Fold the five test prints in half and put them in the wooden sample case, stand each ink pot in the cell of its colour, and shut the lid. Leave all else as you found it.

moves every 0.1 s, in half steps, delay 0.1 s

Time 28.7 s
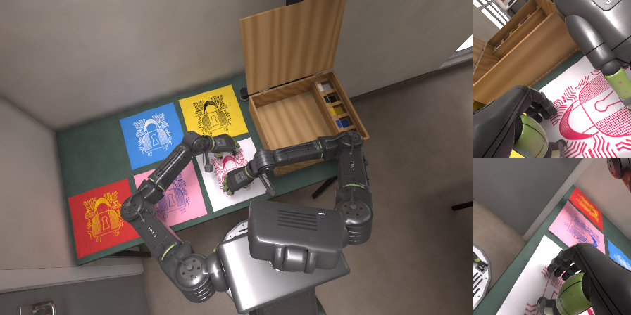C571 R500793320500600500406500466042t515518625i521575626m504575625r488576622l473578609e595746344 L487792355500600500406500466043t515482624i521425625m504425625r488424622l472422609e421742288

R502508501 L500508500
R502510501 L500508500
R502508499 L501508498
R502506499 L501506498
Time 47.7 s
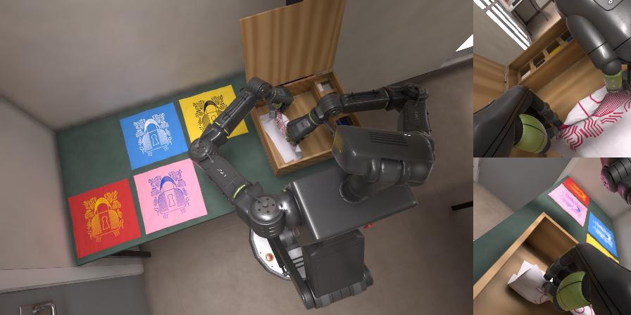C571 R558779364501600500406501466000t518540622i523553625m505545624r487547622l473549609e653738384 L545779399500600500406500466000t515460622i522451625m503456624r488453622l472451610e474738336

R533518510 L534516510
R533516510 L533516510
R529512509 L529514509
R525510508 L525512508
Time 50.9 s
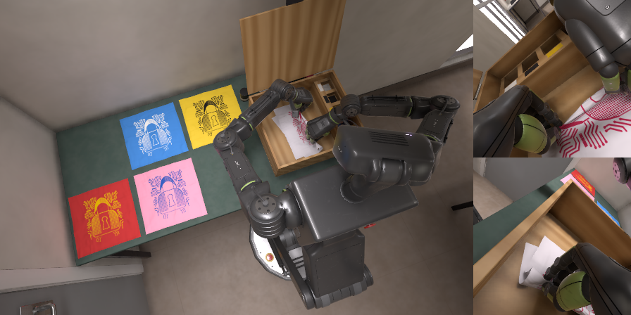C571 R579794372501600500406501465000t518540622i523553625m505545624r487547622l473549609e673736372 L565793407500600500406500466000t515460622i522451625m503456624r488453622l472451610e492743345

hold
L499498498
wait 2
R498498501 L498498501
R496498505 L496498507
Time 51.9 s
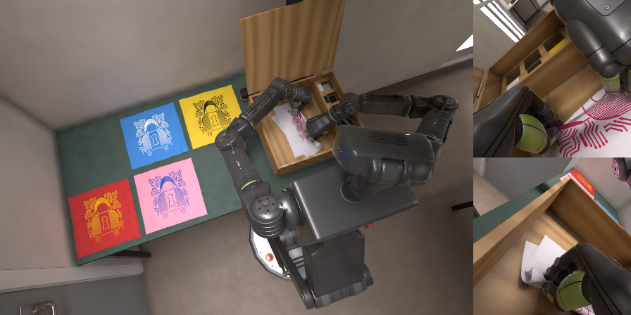C571 R579794374501600500406501465000t518540622i523553625m505545624r487547622l473549609e673736373 L565793409500600500406500466000t515460622i522451625m503456624r488453622l472451610e493743345

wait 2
Rt501526487r500501500l500501500
Rt500517493i497489495m500500498r500505500l499505500
Rt498500499i498503498m499513500r500512500l497513501
Rt497487502i499515501m499519502r500515500l499518501
Rt497484503i499514500m499517502r500516500l501517500
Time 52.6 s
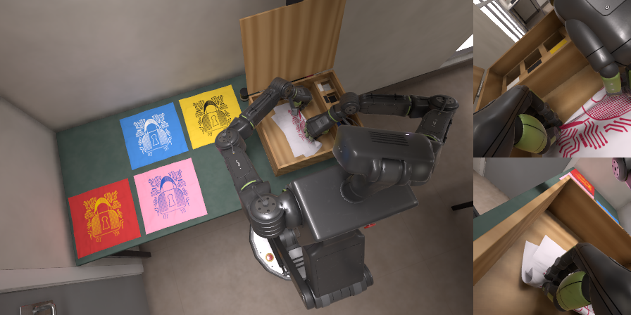C571 R579794374501600500406501465000t517541622i521556625m504551624r487554622l471557610e672736373 L565793409500600500406500466000t515460622i522451625m503456624r488453622l472451610e494743345

Rt498484503m500515501r500511500l502509499
Rt500494501i500504500m500507500l501504499
Rt500499500i500500499m500503500
Ri500499500
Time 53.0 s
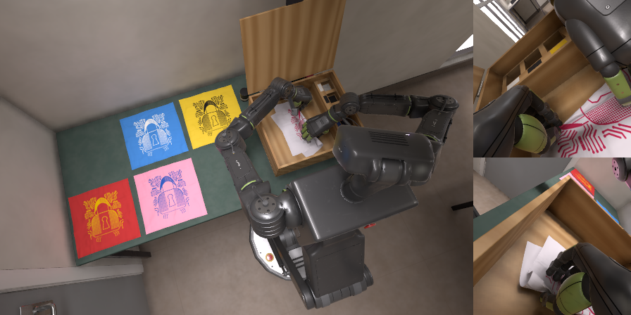C571 R579794374501600500406501465028t515525625i521568626m504568625r487567622l472569609e672736373 L565793409500600500406500466000t515460622i522451625m503456624r488453622l472451610e494743345

hold
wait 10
R499490498
R501482498
R501474498
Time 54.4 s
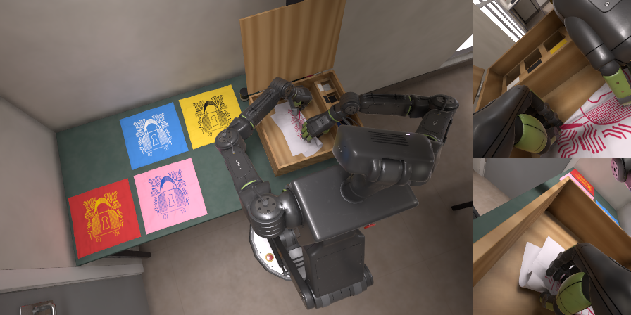C571 R579793374501600500406501465026t515526625i521567626m504568626r487568622l472570609e673736373 L565793409500600500406500466000t515460622i522451625m503456624r488453622l472451610e494743345

R499468498
R497466497e500482508
R497468495
R492474491
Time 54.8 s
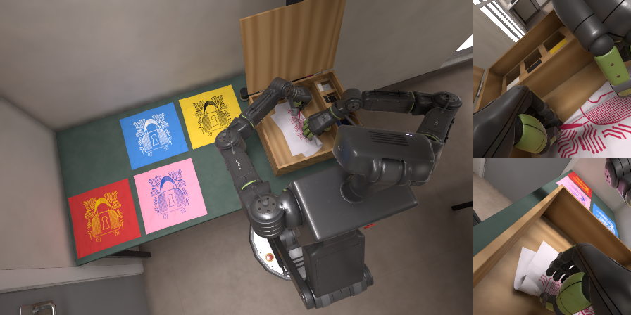C571 R579787374500600500406500465026t515526625i521567626m504568626r487568622l472570609e673733374 L565793409500600500406500466000t515460622i522451625m503456624r488453622l472451610e494743345

R485476487
R479478479
R473480473
R468482469
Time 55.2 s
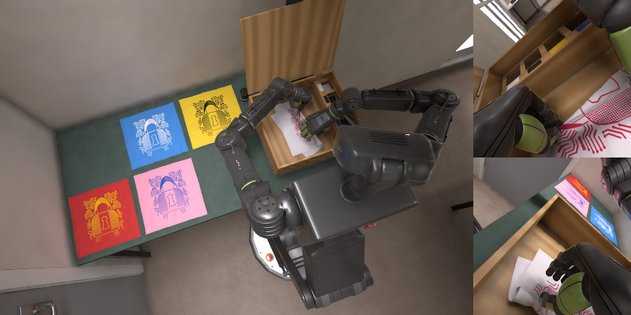C571 R574782371500600500406500466026t515526625i521567626m504568626r487568622l472570609e670733376 L565793409500600500406500466000t515460622i522451625m503456624r488453622l472451610e494743345

R464484466
R462490466
R464492466
R473494473
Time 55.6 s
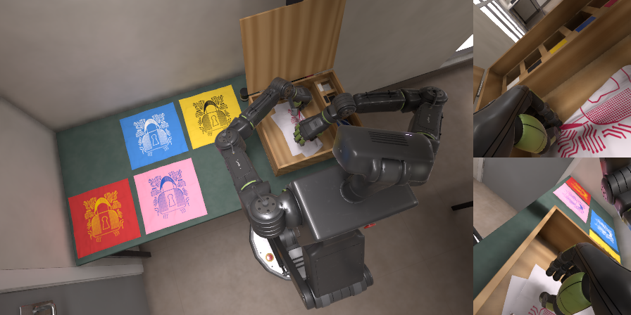C571 R567780365500600500406500465026t515526625i521567626m504568626r487568622l472570609e664735380 L565793409500600500406500466000t515460622i522451625m503456624r488453622l472451610e494743345

R481496482
R489498488
hold
hold
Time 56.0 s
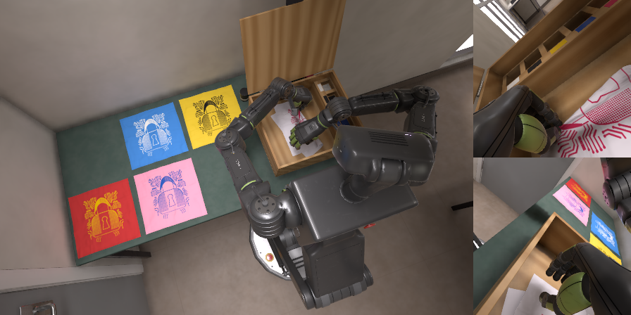C571 R564779361500600500406500466026t515526625i521567626m504568626r487568622l472570609e659737382 L565793409500600500406500466000t515460622i522451625m503456624r488453622l472451610e494743345

hold
R497502497t500504499i500498499m500499499r500498500l500498500
R493506496t501509498i500495499m500497499
R490512493t500504500i500498500m500499500
R488516492t501507498i500496499m500498499
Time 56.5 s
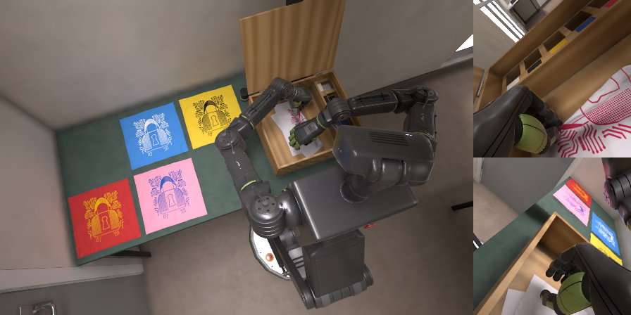C571 R563780361500600500406500466019t515531623i521564625m504566625r487566622l472568609e658737382 L565793409500600500406500466000t515460622i522451625m503456624r488453622l472451610e494743345

R488520492500502500500t500496501i500502500m500500501
R488522492
R489524495m500500501
R493524496499500502500i500501501
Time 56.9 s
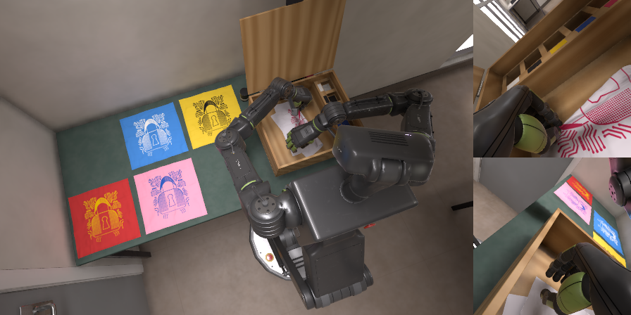C571 R560786360501600500406500466021t515529624i521565625m504566626r487566622l472568609e655741381 L565793409500600500406500466000t515460622i522451625m503456624r488453622l472451610e494743345

R495524496
R499524498
R499524498
R499520498
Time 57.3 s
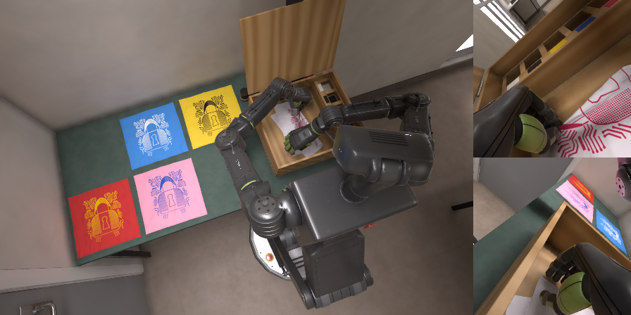C571 R560792360500600499406500466022t515529624i521566626m504565626r487566622l472568609e656744380 L565793409500600500406500466000t515460622i522451625m503456624r488453622l472451610e494743345

R499514498
R499510498
hold
hold
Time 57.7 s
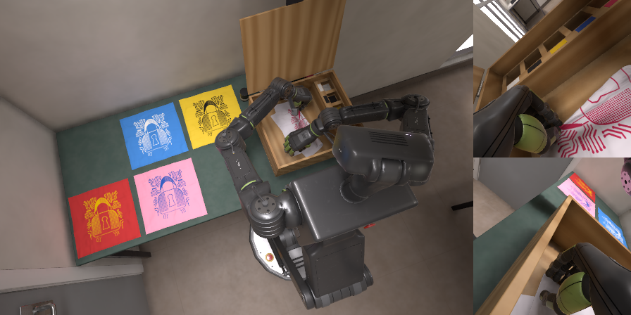C571 R560795360500600499406500466022t515529624i521566626m504565626r487566622l472568609e655745379 L565793409500600500406500466000t515460622i522451625m503456624r488453622l472451610e494743345

hold
R499500498
R499502498
R499504498
R499504498
